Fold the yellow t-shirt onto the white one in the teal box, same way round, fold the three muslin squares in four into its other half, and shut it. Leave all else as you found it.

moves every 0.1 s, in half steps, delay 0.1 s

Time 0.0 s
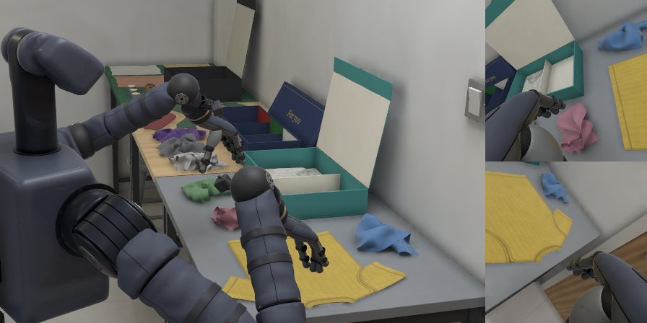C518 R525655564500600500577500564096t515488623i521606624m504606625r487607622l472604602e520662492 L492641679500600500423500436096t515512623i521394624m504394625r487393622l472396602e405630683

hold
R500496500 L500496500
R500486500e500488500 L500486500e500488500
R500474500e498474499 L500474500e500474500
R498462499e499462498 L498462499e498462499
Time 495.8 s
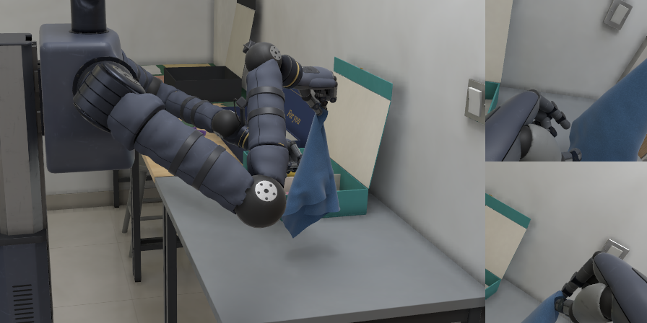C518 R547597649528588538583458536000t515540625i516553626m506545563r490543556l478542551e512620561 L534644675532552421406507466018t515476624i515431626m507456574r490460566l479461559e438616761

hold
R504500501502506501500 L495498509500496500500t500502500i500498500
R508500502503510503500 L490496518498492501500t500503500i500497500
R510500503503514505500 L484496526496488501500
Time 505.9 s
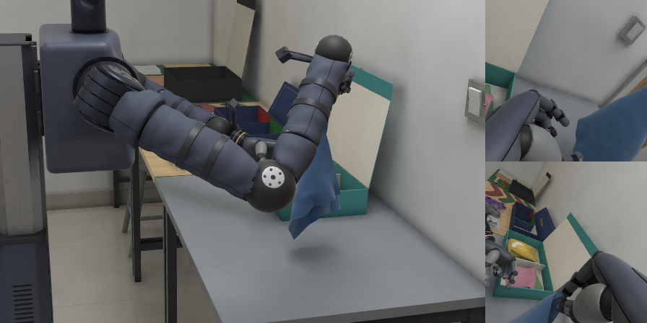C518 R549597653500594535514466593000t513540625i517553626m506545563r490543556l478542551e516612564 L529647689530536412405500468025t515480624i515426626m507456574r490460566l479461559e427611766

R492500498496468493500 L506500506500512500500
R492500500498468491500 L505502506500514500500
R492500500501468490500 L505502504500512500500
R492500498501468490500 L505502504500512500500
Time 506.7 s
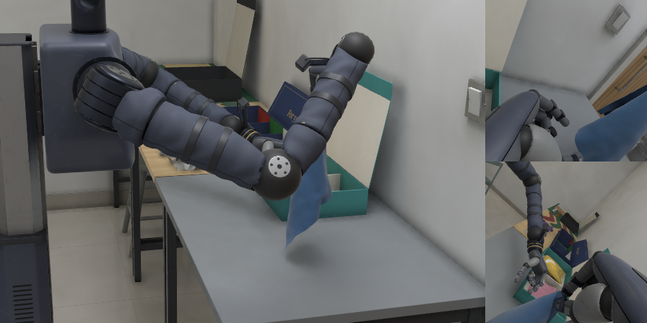C518 R545597652497594534464468588000t513540625i517552626m506545563r490543556l478542551e519609571 L531647690514535407401500485025t515480624i515426626m507456574r490460566l479461559e436603767

R492500498501468490500 L506500502498512499500
R490500497501470490500 L505502504500512500500
R490500497501468490500 L505500504500512500500
R492500498501468490500t504517494 L506500502499512502500
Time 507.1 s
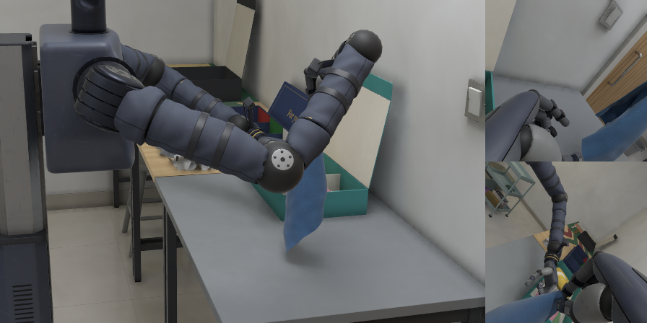C518 R543597652497594534443470576000t513540625i517552626m506545563r490543556l478542551e520606575 L532647691505534406400500494025t515480624i515426626m507456574r490460566l479461559e440601766

R492500498501468490500 L508500502500512500500
R492500498501470490500e508478509 L508502502500512500500
R494498498500474492500e506474500 L504502501500510500500
R497500497502482494500 L504500501500508500500
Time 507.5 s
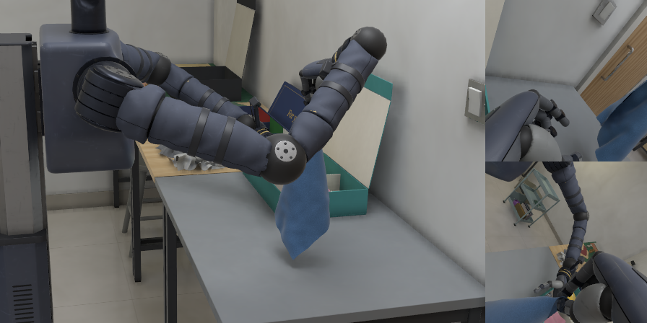C518 R542597652496594534425475561000t512541625i517552626m506545563r490543556l478542551e522602577 L533648692497534406400500503025t515480624i515426626m507456574r490460566l479461559e444600765

R496500499501490498500
R498500499
hold
hold
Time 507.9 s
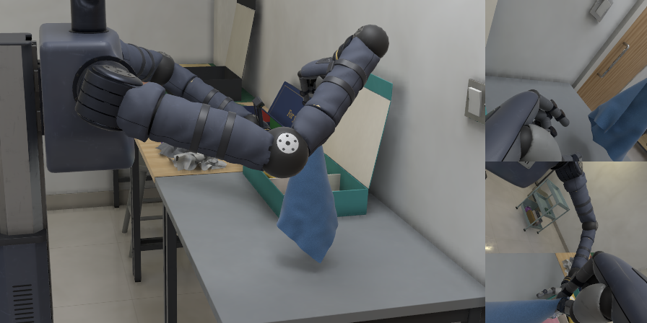C518 R541597652495594534421476556000t512541625i517552626m506545563r490543556l478542551e522601577 L534648692494534406400500506025t515480624i515426626m507456574r490460566l479461559e445600764

hold
hold
hold
hold
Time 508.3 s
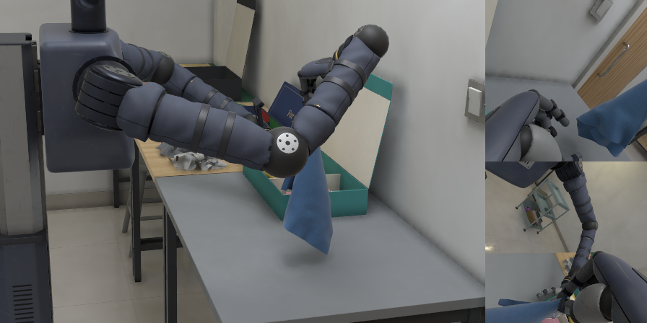C518 R541597651495594534421476556000t512541625i517552626m506545563r490543556l478542551e522601577 L534648692495534406400500506025t515480624i515426626m507456574r490460566l479461559e445600764

hold
hold
hold
hold
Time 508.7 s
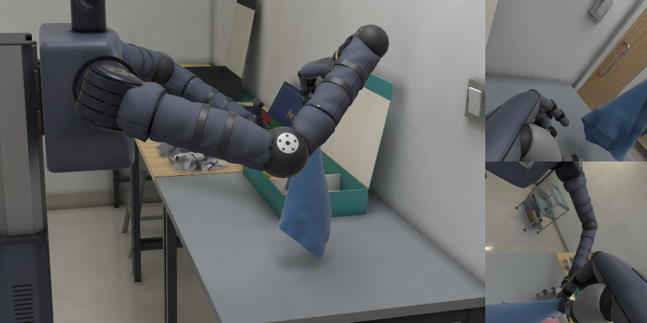C518 R541597651495594534421476556000t512541625i517552626m506545563r490543556l478542551e522601577 L534648692495534406400500506025t515480624i515426626m507456574r490460566l479461559e445600764

hold
hold
hold
hold
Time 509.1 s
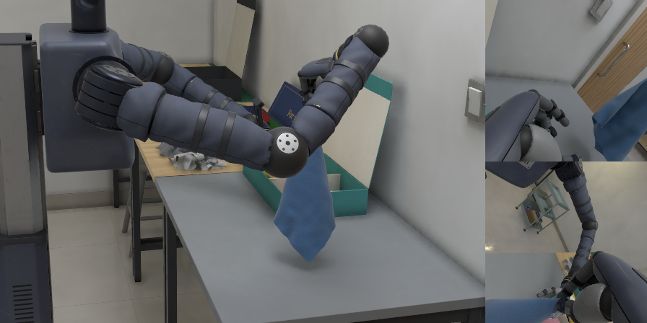C518 R541597651495594534421476556000t512541625i517552626m506545563r490543556l478542551e522601577 L534648692495534406400500506025t515480624i515426626m507456574r490460566l479461559e445600764

hold
hold
hold
hold
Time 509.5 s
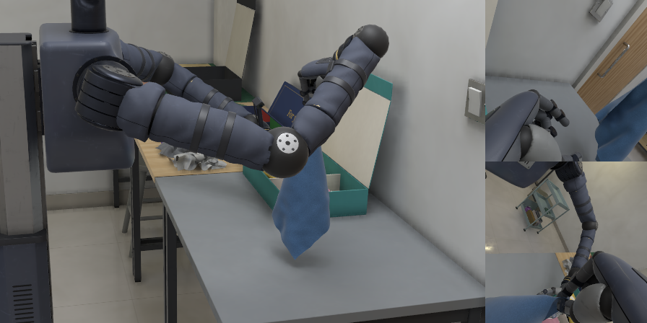C518 R541597651495594534421476556000t512541625i517552626m506545563r490543556l478542551e522601577 L534648692495534406400500506025t515480624i515426626m507456574r490460566l479461559e445600764

hold
hold
hold
hold
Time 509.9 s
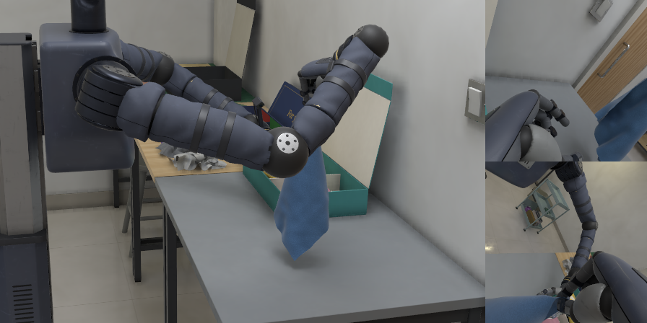C518 R541597651495594534421476556000t512541625i517552626m506545563r490543556l478542551e522601577 L534648692495534406400500506025t515480624i515426626m507456574r490460566l479461559e445600764

hold
hold
hold
hold
